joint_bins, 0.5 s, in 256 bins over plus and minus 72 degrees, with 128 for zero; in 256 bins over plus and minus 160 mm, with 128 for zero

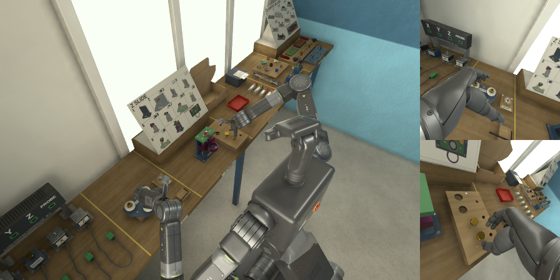R joints 118 46 -125 119 -116 84 -61, 465 -257 90, 0 0 -100, 72 -70 0, 36, tips 15 21 124, 24 71 125, 6 72 125, -10 40 66, -21 39 60. L joints 11 61 13 137 52 -76 94, 440 302 214, 49 -59 -64, -77 -64 0, 96, tips 15 12 123, 21 -106 124, 4 -106 125, -13 -107 122, -28 -104 102. Torso joints 283. Base. Camera -135 555 1145, 47 -48 -74, -73 -68 -2

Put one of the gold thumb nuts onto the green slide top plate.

124 127 127 127 124 126 131 96 128 128 128 128 128 128 128 128 128 128 128 128 128 128 128 128 128 128 128 128 128 128 255 128 128 128 128 128 128 128 128 128 128 128 128 128 128 128 128 128 128 128
